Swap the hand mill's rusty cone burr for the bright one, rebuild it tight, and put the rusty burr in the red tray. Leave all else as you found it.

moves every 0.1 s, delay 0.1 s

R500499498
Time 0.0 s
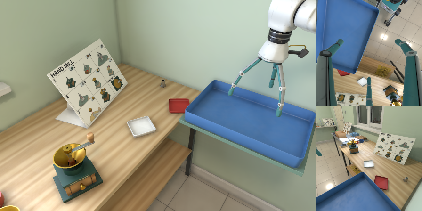C538 R588618416500600500432500427175t500404700i583548700m417548700e669584438

B502501500
B506503500
B511507500
B517511500
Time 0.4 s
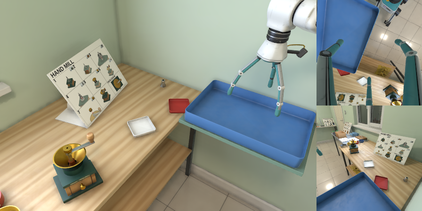C538 R587618417500600500432500427175t500404700i583548700m417548700e668584438

B523514500
B528517500
B533520500
B538523499
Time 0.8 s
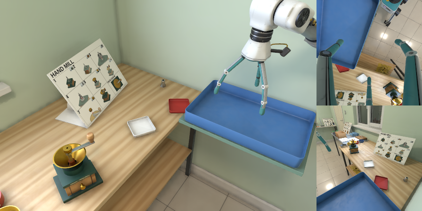C538 R574618419500600500432500427175t500404700i583548700m417548700e656584440

R500499499 B542525499
B546528500
B550530500
B553532500
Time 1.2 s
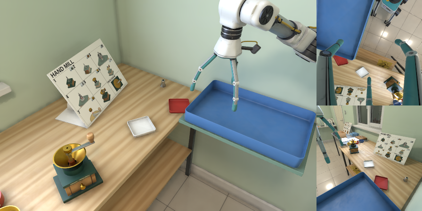C538 R549618425500600500432500427175t500404700i583548700m417548700e629584446

B556534500
B558535500
B560536499
B561536499
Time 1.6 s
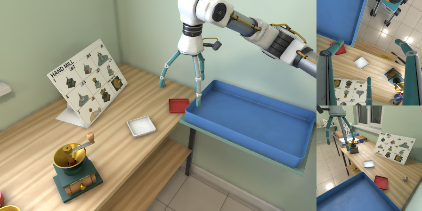C538 R520618431500600500432500427175t500404700i583548700m417548700e600584452

B561537500
B561537500
B560536500
B559536500
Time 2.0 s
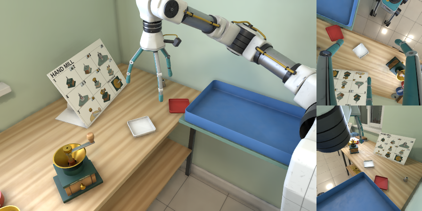C538 R493618437500600500432500427175t500404700i583548700m417548700e577584457

B558535500
B556534499
B553532499
B550530500
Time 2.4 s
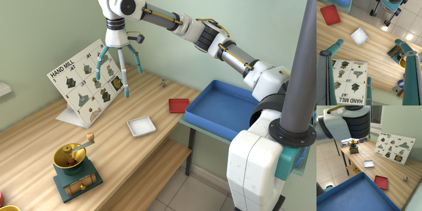C538 R461618444500600500431500427175t500404700i583548700m417548700e542584465

B546528500
B542525500
B538523500
B534520500
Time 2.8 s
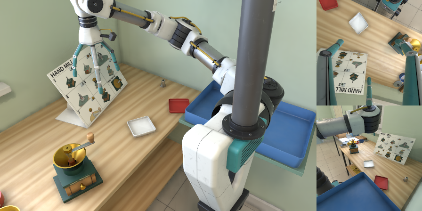C538 R441618448500600500432500427175t500404700i583548700m417548700e525584469

B528517500
B523514500
B518511500
B512507500
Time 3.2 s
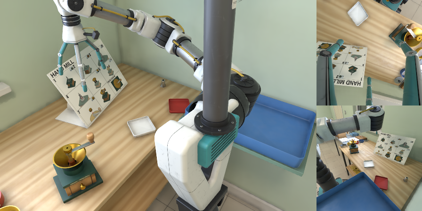C538 R428618451500600500431500427175t500404700i583548700m417548700e510584472

B506504500
hold
hold
hold
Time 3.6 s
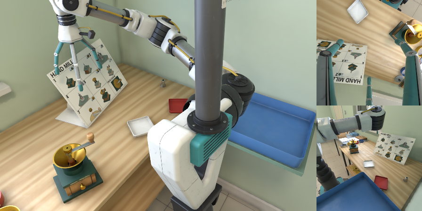C538 R425618452500600500431500427175t500404700i583548700m417548700e506584473

hold
hold
hold
hold
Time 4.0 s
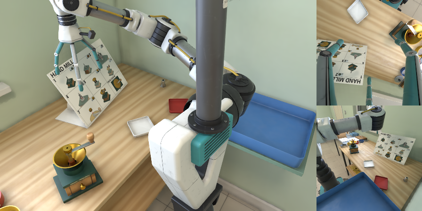C538 R425618452500600500432500427175t500404700i583548700m417548700e506584473

R500501489500509500500t500503500i498499500m502499500e503490500
R500503478500520500500t500508500i493496500m507496500e506479499
R501505463501533500500t500512500i490494500m510494500e509461495
R501508452500544500500t500511500i490495500m510495500
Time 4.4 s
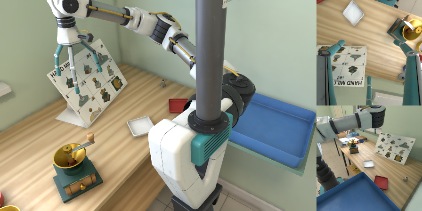C538 R425619447500600500421500438167t500410700i578545700m422545700e507580473

R501510446500551500500t500511500i491495500m510495500
R501512443499555500500t500511500i491495500m510495500e498467485
R501511443500556500500t500511500i491494500m509494500e495463481
R502510441500557501500t500511500i491494500m509494500e492468480
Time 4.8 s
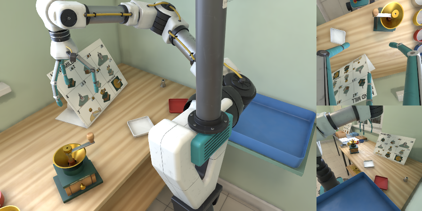C538 R425623429500600500400500497137t500426700i565538700m436538700e506569468

R501511441499556501500t500511500i491494500m509494500e487479480
R500512442499556501500t500511500i490495500m510495500
R501512442499556500500t500511500i490495500m510495500
R501511442499556500500t500511500i490495500m510494500
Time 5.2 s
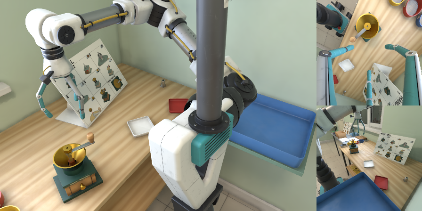C538 R425628408500600501422500563108t500440700i553531700m447531700e502558460

R501511444500554500500t500512500i490494500m510494500e484479469
R501512449500550500500t500512500i490494500m510494500e486479469
R501515463500535501500t500512500i490494500m510494500
R501516479499520501500t500512500i490494500m510494500
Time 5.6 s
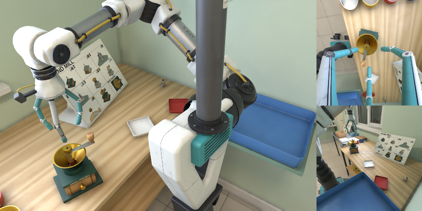C538 R426632388501600501477499597078t500456700i540523700m460523700e495550448

R501512492t500512500i490494500m511494500
R500506498499503500500t500512500i489494500m511494500
Rt500506500i490494500m505497500
Rt500504500i495497500m505497500
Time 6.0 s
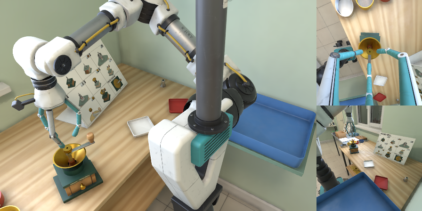C538 R426636385500600500488500599048t500472700i527516700m473515700e493549445

Rt500504499i497498499m504498499
Rt500501500m503498500
Ri499500500
hold
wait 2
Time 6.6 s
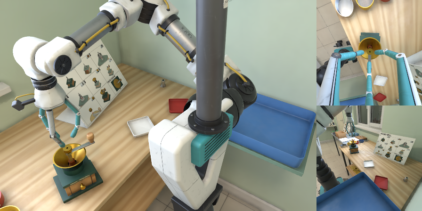C538 R426636385500600500488500599040t500474700i523514700m477513700e493549446

hold
R500498497
hold
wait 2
R500503499501507500500
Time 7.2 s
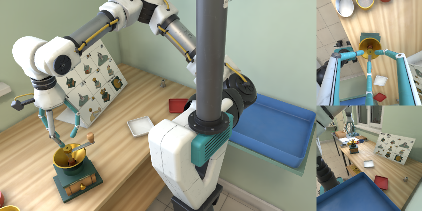C538 R426636385500600500488500599040t500474700i523514700m477513700e493549445

R499507499501516500500
R499512499500525500500
R499516500500528501500
R500520500500523501500
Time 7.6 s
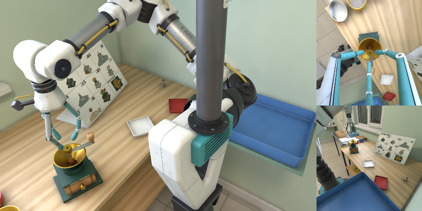C538 R425640385500600500514500599040t500474700i523514700m477513700e493548444

R500522499500514500500e496502497
R500521498500506500500
R500518499t500503500i498498500m503498500
R501512499t500506500i496497500m505497500
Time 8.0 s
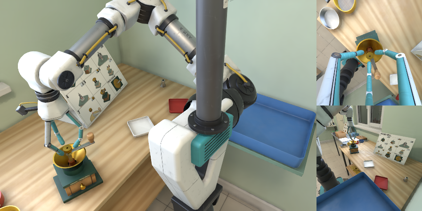C538 R425647385500600500526500596039t500474700i523513700m477513700e492548443

Ri496497500m505497500
R500501499t500506500i496497500m505497500
Rt500504500i496498500m504498500
Rt500503499i497499499m503498499
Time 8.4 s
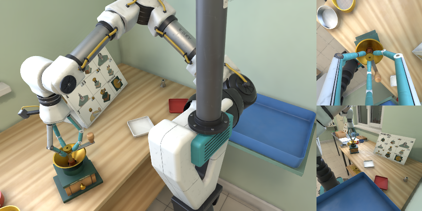C538 R426649385500600500526500597026t500482700i518510700m483509700e491549443

Rt500508497i490494496m511494496
Rt500513495i483490493m518490493
R500499499500497500500t500517493i478487491m523487490
R500499499500478500500t500517494i478487491m523487490
R499499500500456500500t500517494i477486491m523487490
R499498500500442500500i478485490m524488490e496521513
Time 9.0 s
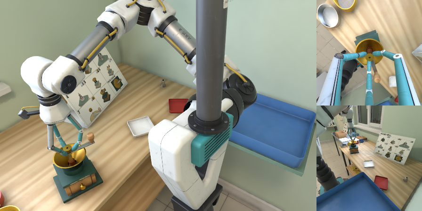C538 R426650385500600500518500598021t500484698i515510699m485508699e491550444

R500498499501437500500t500518493m526488489
R500498499501436500500i479484490
R500499499500435500500m526489489
R499498499500435500500e496522510
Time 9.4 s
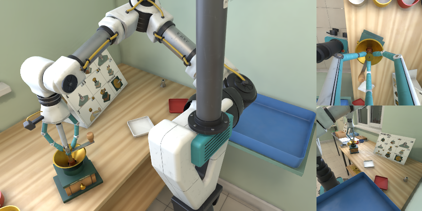C538 R426650385500600501446499584021t500484698i515510699m484507699e489558448

R499498499500435500500
R499498498500435500500
R499498499500436500500e496519505
R500498498500436500500t500519494i479483490m526490490
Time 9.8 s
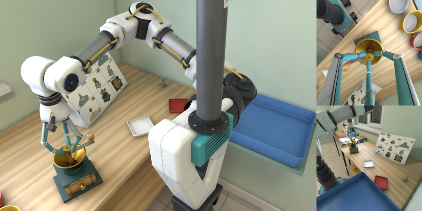C538 R426650386500600500402500518021t500483698i515509699m485507699e488566452

R500498498501435500500e496516503
R500498498501435500500
R500498498501435500500e497515503
R500499498500435500500
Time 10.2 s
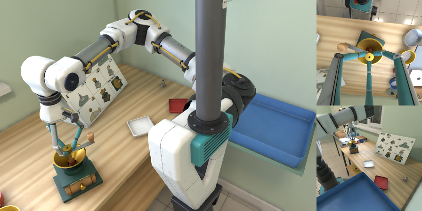C538 R425649386500600500419500441021t500483698i516508699m486508699e487572454

R500498498500435499500
R501498498501436500500e498512502
R501498498501436500500
R501498498501435500500i477484490m523488490
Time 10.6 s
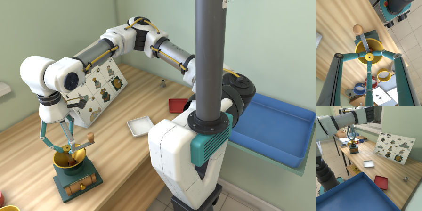C538 R425649386500600500488500401021t500483698i516508699m486508699e486578455

R501498498500435500500
R501498499500435500500e498512501
R501498499500435500500
R500498499501435500500
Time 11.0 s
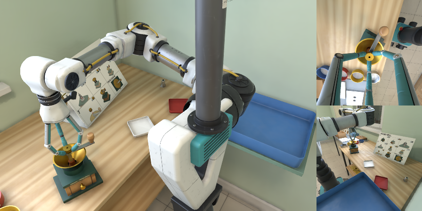C538 R425649385500600500564500423021t500483698i516508699m486508699e485583455

R500498499501436500500
R500498499501436500500e498509500
R500498499500436500500t500514496i483487493m519491493
R500498499500435500500t500505499i494495498m506497498
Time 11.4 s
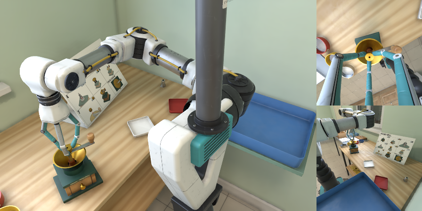C538 R425649385500600500600500493021t500483698i516509699m486508699e484587455

R500498500500443500500t500499500i501500500m499500500e500508501
R500499499500481500500t500499500i501500500m499501500
R500499499500524500500t500498500i502500500m500501500
R500499499500553500500t500498500i502501500m500501500
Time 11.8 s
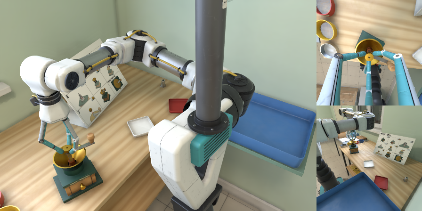C538 R425649385500600500584500554025t500481699i517510699m483508699e484589455

R500499499500563500500t500498500i502502500m498501500e502488500
R500499498500566500500m499500499
R500499498501566500500i501500499
R500500498500566500500t500499500i501500500m498501500
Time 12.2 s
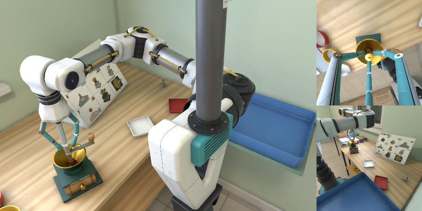C538 R425649386500600500599500485030t500479699i519511699m482510699e485585455

R500500499500566500500t500498500m498502500e502490500
R501499499500566500500i501501501m498502501
R501499499500566500500
R500499498500566500500e503486499
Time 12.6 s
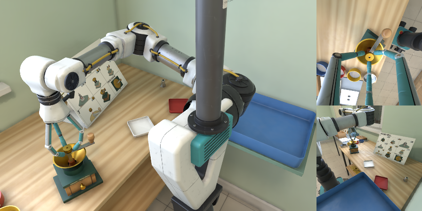C538 R426649386500600500546500411034t500477699i521512699m480512699e485581455

R500499498500566500500t500499501
R500499498500566500500
R500499498500566500500
R500499499500566500500e503486498
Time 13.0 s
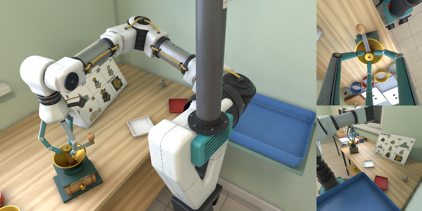C538 R425649385500600500476500403035t500476700i521512700m479512700e486576454

R500499499500566500500
R500499499500566500500
R500499499500566500500e504483497
R500499499500566500500
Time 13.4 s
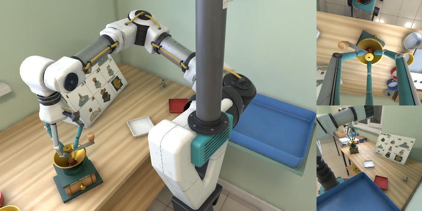C538 R425649386500600500412500453035t500476700i521512700m479512700e487571453

R500499498500567501500
R500499498500566501500e504483495
R500499499500566500500
R500499499500566500500e505480493
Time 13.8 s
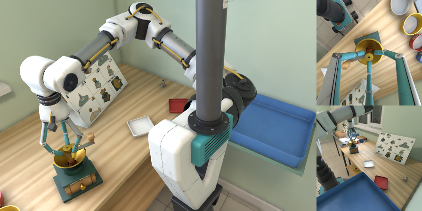C538 R425649385500600500406500534035t500476700i521512700m479512700e488565451

R500499499500566500500t500504500i497499500m503498500
R500499499500566501500t500506500i495498500m505497500e505478490
R500499498500562501500t500506500i496498500
R501499498500543500500t500502499m502499499
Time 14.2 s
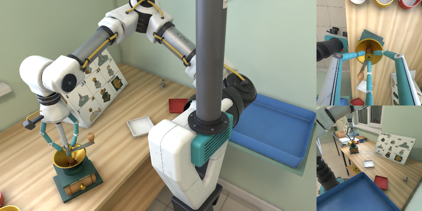C538 R425649386500600500461500592029t500480700i518511700m482510700e490557448

R500499498500521500500t500509497i490494496m510494496
Rt500515494i482489492m519489492
Rt500514496i484491494m517489494
R500499499500500500500t500513496m517489494
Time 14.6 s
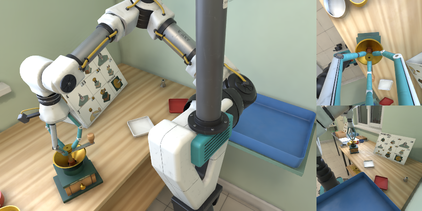C538 R425649385500600500498500600022t500483699i515509698m485510699e490553446

R500499499500496500500
R500499499500477500500t500512496i486492495m515489494
R501499499500455500500i487493495m515490494e497516509
R501499499500440500500t500511497i488493496
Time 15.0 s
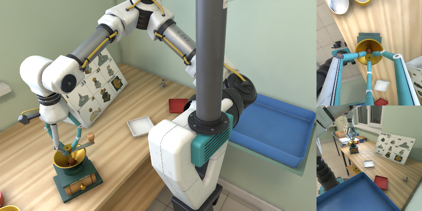C538 R425649385500600500482500598022t500483699i514509698m484509699e490554446

R501499499500435500500m515491495
R500499499500434500500i489491496m514492495e496520509
R500499499500434500500
R500499499501434500500t500512496i488489494m516493494
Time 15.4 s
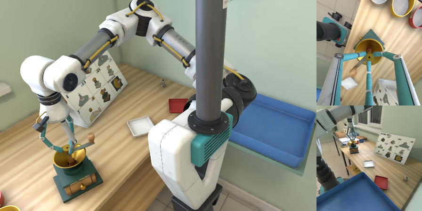C538 R426649385500600500417500555022t500483699i514510699m484507699e489562450

R500499499500434500500
R500499499500434500500i487488494m517493494e496519505
R500499499500434500500
R500498498501434500500t500514496i485488494m518492494
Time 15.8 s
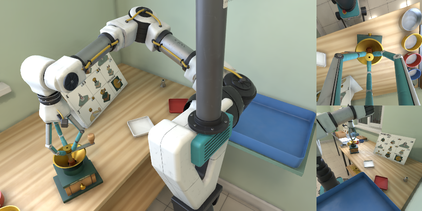C538 R426649386500600500403500476022t500483699i515510698m485508699e488569453

R500499498501434500500i483487493m519491493e496515502
R500499498501434500500t500515495
R500499498500434500500i483486492
R500499498500434500500
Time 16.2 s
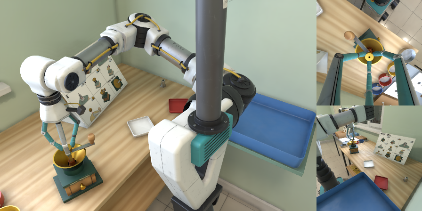C538 R425649386500600500453500412022t500483699i515510699m485508699e487574454

R500498499500434500500e498515503
R501498498501434500500
R500499498501434500500
R500499499501433500500e498512501
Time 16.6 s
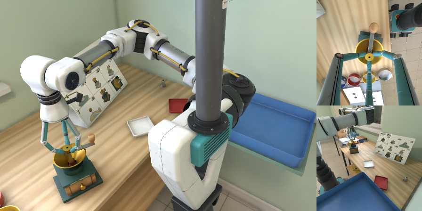C538 R425649385500600500543500409022t500483699i515509698m485508699e485582455

R500498499500433500500
R501498499500434500500
R500499499500434500500
R500499499501434500500e498510500
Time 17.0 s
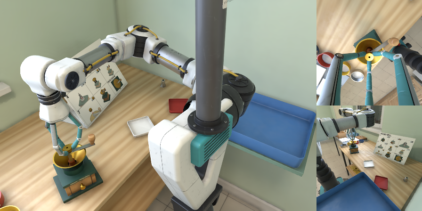C538 R425649385500600499592500461022t500483699i515509698m485508699e485585455

R500498499501434500500t500511497i487489495m515493495
R500498499501434500500t500504499i496496499m505498499
R500499499500441500500t500499500i501500500m499500500
R500499499500480500500t500499500i501500500m499501500e501502501
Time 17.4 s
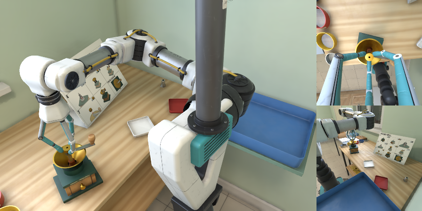C538 R425649385500600500591500541023t500482699i515510699m484509699e484589455

R500499499500524500500t500498500i502500500m499501500
R500499499500554500500t500498500i502501500m499501500
R500499499500564500500t500498500i502501500m498501500e502491501
R500499499500565500500
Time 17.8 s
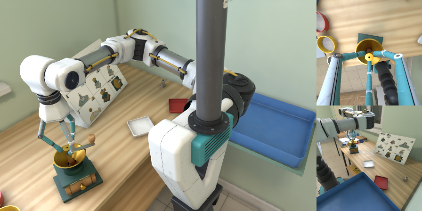C538 R425649386500600500599500515028t500480699i518511699m482510699e484588455

R501499498500566500500t500499500
R501499498500566500500t500498500i501500500m499501500e502487499
R500500498500566500500i502500500m499501500
R500499499500566500500m499501500
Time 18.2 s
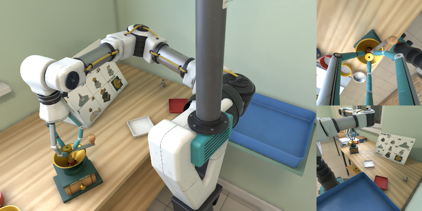C538 R426649386500600500578500438032t500477699i519511699m481511699e485584455

R500500498500566500500
R500499499500566500500e502486498
R500499498500566500500t500499500m499500500
R500499498500566500500
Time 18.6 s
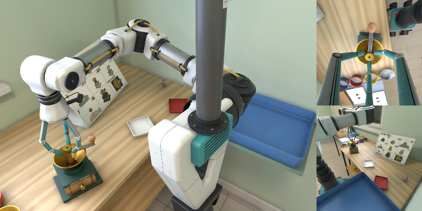C538 R425649386500600500506500400034t500477699i520511699m480512699e486580455

R500499499500566500500
R500499499500566500500e503486498
R500499499500566500500
R500499498500566500500
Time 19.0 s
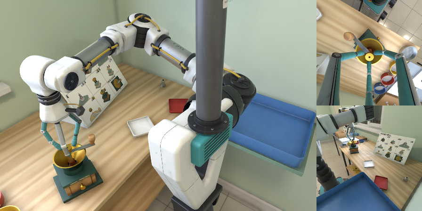C538 R425649386500600500431500428035t500476699i520511699m479512700e486575454

R500499499500566500500e503484496
R500499499500566500500
R500499499500566501500
R500499498500566501500e505481495
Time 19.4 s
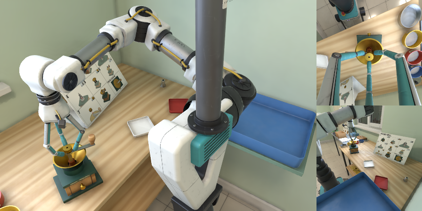C538 R425649386500600500400500503035t500476699i520511699m479512700e487568452

R500499498500566500500
R500499498500566500500
R501499499500566500500t500502500i498499500m503499500e505481493
R500499499500566501500t500504500i496498500m505498500
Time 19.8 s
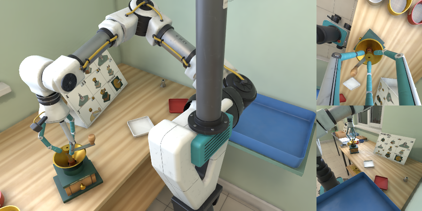C538 R425649385500600500435500576035t500476699i520511699m479512700e489561450

R501499499500563501500e505480491
R500499499500543500500t500504500i496498500m504498500
R500499499500521500500t500501500i499500500m501499499
Rt500506498i492495497m509494497
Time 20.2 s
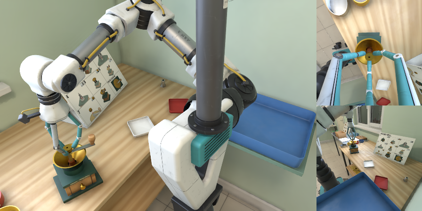C538 R426649386500600500496500600026t500480699i516509699m484510700e490554447

Rt500512496i484491494m517490493
Rt500513496i483491494m518489493
R500499498500496500500t500509497i488493496m513491495
R501499498500477500500e499508505
R501499498500455500500
